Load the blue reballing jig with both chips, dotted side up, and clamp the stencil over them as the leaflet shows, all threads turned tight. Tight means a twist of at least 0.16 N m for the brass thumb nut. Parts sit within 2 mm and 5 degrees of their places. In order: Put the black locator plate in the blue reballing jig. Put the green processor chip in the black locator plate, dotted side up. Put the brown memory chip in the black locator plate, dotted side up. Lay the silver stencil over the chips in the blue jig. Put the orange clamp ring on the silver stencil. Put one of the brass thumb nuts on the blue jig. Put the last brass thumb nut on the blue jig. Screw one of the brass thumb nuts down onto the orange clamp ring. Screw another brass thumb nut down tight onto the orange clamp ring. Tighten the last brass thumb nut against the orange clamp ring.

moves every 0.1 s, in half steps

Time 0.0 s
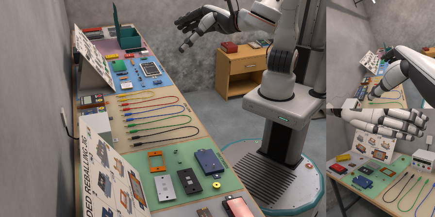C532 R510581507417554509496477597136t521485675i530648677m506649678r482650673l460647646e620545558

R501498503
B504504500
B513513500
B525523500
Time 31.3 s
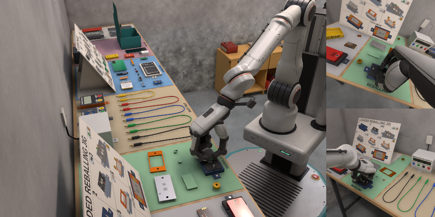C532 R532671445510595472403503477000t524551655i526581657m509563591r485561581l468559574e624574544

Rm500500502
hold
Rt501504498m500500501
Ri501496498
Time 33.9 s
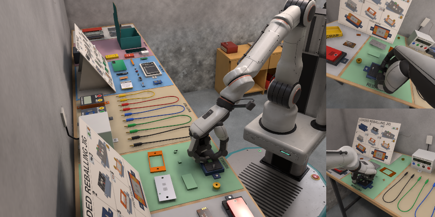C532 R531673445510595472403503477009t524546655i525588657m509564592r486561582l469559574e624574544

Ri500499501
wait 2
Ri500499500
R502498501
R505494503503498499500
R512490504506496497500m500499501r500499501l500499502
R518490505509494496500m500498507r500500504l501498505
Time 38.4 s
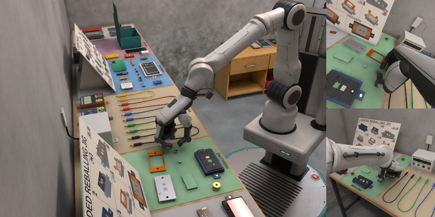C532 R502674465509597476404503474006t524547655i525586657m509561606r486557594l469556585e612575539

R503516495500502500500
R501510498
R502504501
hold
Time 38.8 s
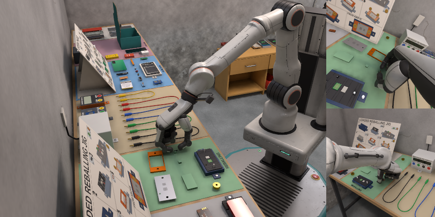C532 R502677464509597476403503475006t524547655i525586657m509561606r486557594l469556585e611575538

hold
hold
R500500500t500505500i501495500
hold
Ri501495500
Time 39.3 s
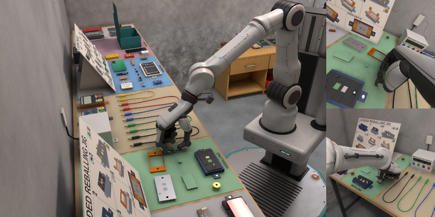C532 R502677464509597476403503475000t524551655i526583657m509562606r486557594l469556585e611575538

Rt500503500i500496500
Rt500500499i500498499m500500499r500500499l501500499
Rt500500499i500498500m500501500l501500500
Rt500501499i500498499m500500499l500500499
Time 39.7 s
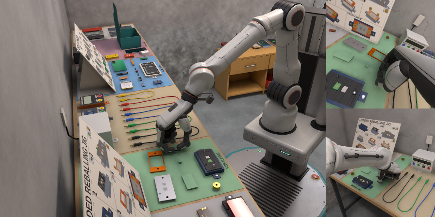C532 R502677464509597476403503475000t524552655i526580657m509562605r486557594l470556585e611575538

Rt500504498i500496498m500500497r500501497l500500497
Rm500500495r500500496l501500496
Rt501505498i501495498r500500496l501501496
Rm500500495r500500496l501501496
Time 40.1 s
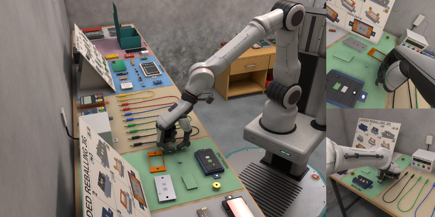C532 R502677464509597476403503475000t524552655i526580657m509562601r486557590l470556581e611575538

Rm500500496r500500496l501501496
Rm500500496r500501496
Rm500500496r500501496l500501497
Rm500500496r499501496l500501497
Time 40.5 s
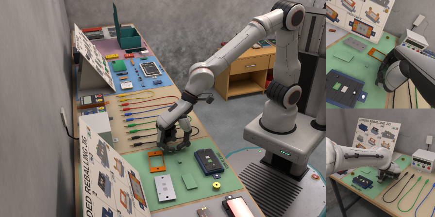C532 R502677464509597476403503475000t524552655i526580657m509562595r486558585l470557576e611575538

R501498503502500501500m500500496r499501496l500501497
R500496504504500502500m500501496l500501497
R500494504512500504500r500502498
R503496504524500506500
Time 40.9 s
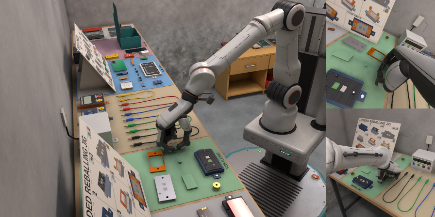C532 R502676465508598480403503475000t524552655i526580657m509563590r486559581l469559573e611575538

R500498504534500509500m500501499r500502499l500501499
R497498505537500511500
R497500505537500511500
R500502504537498511500
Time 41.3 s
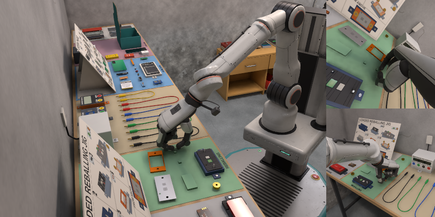C532 R501677467501600505403502476000t525552655i526580657m509564589r486560580l469560572e610576534

R502504501535498512500
R501502498533500511500
R500502500525500509500
R500504500513500505500
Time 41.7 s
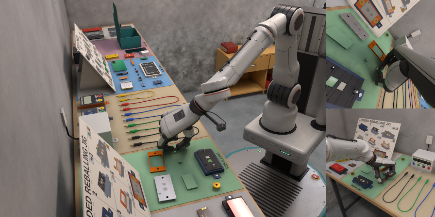C532 R501677468493596528403500476000t525552655i526580657m509564589r486560580l469560572e607577529

R502502501506500501500t500502499i500498499
Rt499500500i500499500
R502500501t500499500i500501500
Rt500498500i500502500
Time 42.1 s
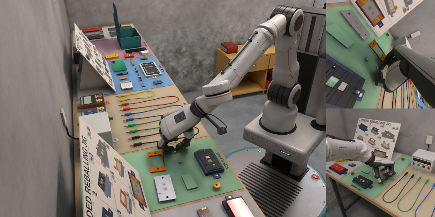C532 R501678468492595530403500476000t524551655i526580657m509564589r486560580l469560572e607577528

Rt501497500i500503500
Rt500496500i499504500
Rt500496500i499508500m500499506r500499502l501498504
Ri499508500m500499508r500497509l500498504
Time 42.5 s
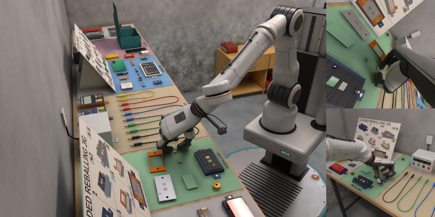C532 R501678468492595530403500476005t524547655i525584656m509563591r486560580l469559573e607578528

Rt500499500i499506500m500500508l501497508
Rm500500508r500499504l500499505
Rm500499507r500500503l500500504
Rr500500503l500500502
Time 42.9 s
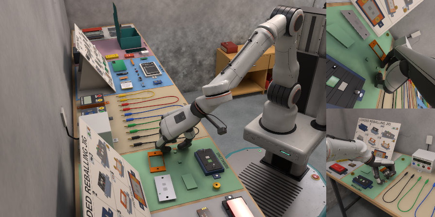C532 R501678468492595530403500476009t524546655i525590656m509562602r486558588l469557580e607578528

Ri500499501m499500503l501500502
Rr500500503l501500502
Ri500498501r500500503l501500502
Ri500498500m500500501
Ri500497500l500499501
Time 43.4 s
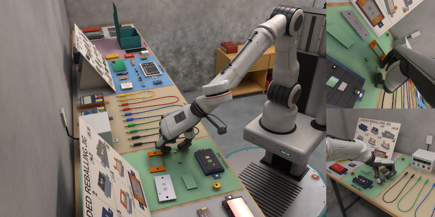C532 R501678468492595530403500476008t524546655i525589657m509562605r486557593l470556583e607577528

R501498503i500497499l500499501
R501494503
R501484503498500499500
R501472503494500499500t500502499i500497499m500500499r500500498l501500499
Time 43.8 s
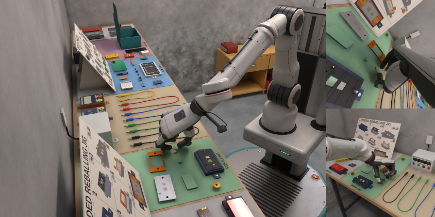C532 R501675468493595529403500476007t524546655i525587657m509562605r486557594l469556584e607577529

R499474506486500497500t500501500i500498500m500500501r499500500l501500500
R497484514476500494500t500501499i500498499m500500501
R497494519467500489500t501503499i501497499m500500498r500500498l500500498
R497498519463500489500t500499500i500499500m500501500r500500501l500500501
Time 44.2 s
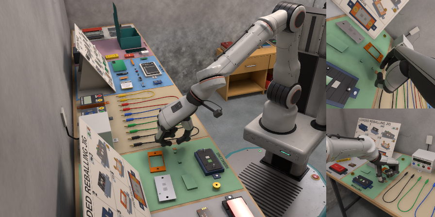C532 R500673470499599510403501475003t525549654i526585656m509561604r486557592l470556583e610576534

R495498518463500489500t500501500i500498500m500501499r500500499l500500499
R497498519465500490500t500500501i500500501m500500502r500500502l500500502
R497500519466500491500t500501500i500498500m500500501r501500500l501500500
R495500518466500491500t500501500i499500500m500500502r500500501l501500501
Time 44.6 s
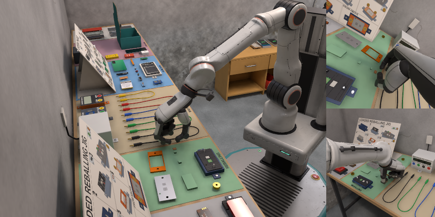C532 R500673472506599485403503474003t525549654i525584657m509561605r486557593l470555584e613575539

R496500516468502492500i499500500
R498498512476502494500
R500500509484500496500
R500500504490500497500
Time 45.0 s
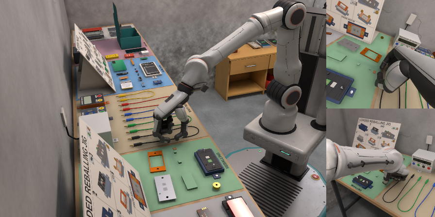C532 R499673474511595470403503474003t525549654i525585657m509562606r486557594l470556585e613575541

R499500502494500499500
R500498500
hold
hold
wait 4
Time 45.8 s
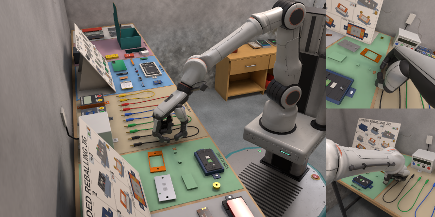C532 R499673474511594468403503474003t525549654i525585657m509562606r486557594l470556585e613575541

R506506489498502499500
R509514480
R509520475501502498500
R508520477
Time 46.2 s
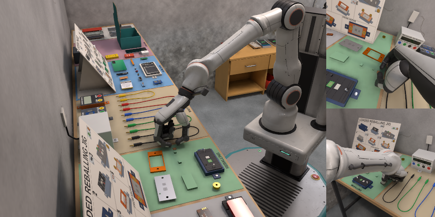C532 R501677469512594468403504476003t525549654i525585657m509562606r486557594l470556585e612575540

R505516487
R504510497
R501504503
R501502503
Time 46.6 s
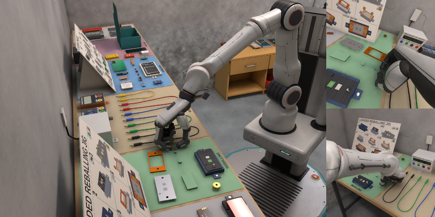C532 R501678468511594468403503476003t525549654i525584657m509562606r486557594l470556585e611575539

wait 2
R502500501
Rt500502500i500497500
Rt500504500i501495500
Rt500501500i500499500
Rt500503499i500498499m500500498r500500498l500500499
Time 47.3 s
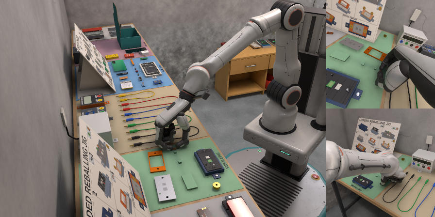C532 R501679468511594468403504476000t525551654i526582656m509562606r486557594l470556585e611575539

Rt501505498i501495498m500499495r500500496l500500496
R500498500t501507497i501493497r500500496l501500496
Rt500504498i500496498m500500495r500500496l501501496
Rt500505498m500500495r500500496l501501496
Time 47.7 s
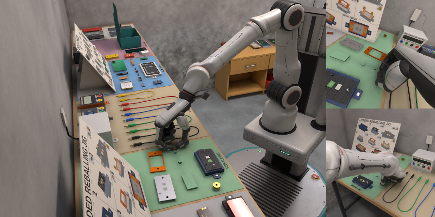C532 R501679468512594468403504476000t525552654i526581656m509561599r486557589l470556580e611575539

Ri501496498r500501496
Rm500500496r500501496l500501497
Rm500500496r500501496l500501497
hold
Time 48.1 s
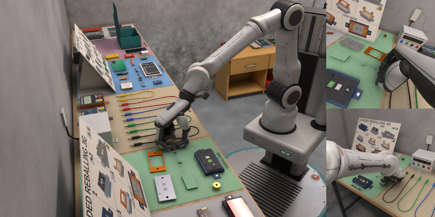C532 R501679468512594468403504476000t524552654i526581656m509561594r486558584l470558575e611575539

Rm500501496r500501496l500501497
hold
R502494501
R502488501m500502498r499502499l500501499
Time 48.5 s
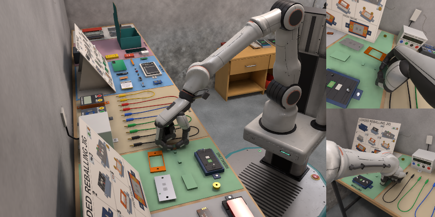C532 R501678468512594468403504476000t524552654i526581656m509562591r486558581l469559573e611575539

R501476503
R502464501
R513452493r500502499
R526452485
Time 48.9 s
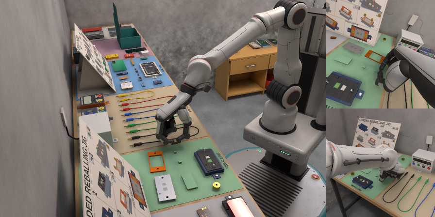C532 R503670467511594468403503476000t524552654i526581656m509564589r486561580l469559572e614575541

R546466470500502500500
R564486457t501507497i501494498
R573498453
R573498453500502500500t501508497i501493497
